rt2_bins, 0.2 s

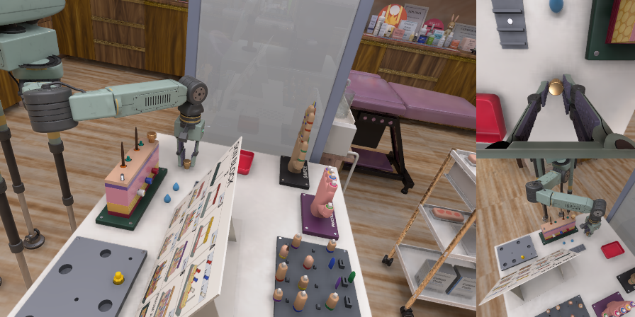R 703 37 32, 0 0 -100, -100 -9 0, 25. Camera 986 -801 622, -12 84 -53, 96 23 14

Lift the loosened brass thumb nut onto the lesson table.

0 128 128 127 128 128 128 173
